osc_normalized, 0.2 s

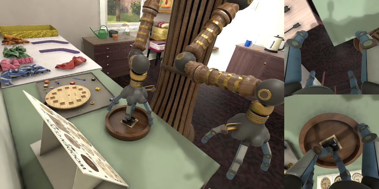R 637 -39 58, 8 -6 -99, 96 26 6, 3, tips 0 -10 178, 116 0 177, 0 13 179, -116 0 177. L 629 439 106, 0 0 -100, 0 -100 0, 195, tips 0 110 179, 110 0 179, 0 -110 179, -110 0 179. Base. Camera 1187 284 603, -76 -37 -54, -50 86 10

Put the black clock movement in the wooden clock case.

[-0.009, 0.008, -0.003, 0.009, -0.006, 0.000, 1.00, 0.000, 0.000, 0.000, 0.000, 0.000, 0.000, 0.000, 0.000, 0.000, 0.000, 0.000, 0.000, 0.000, 0.000, 0.000, 0.000, 0.000, 0.000, -1.00, 0.000, 0.000, 0.000, 0.000, 0.000, 0.000, 0.000, 0.000, 0.000, 0.000, 0.000, 0.000, 0.000, 0.000, 0.000]
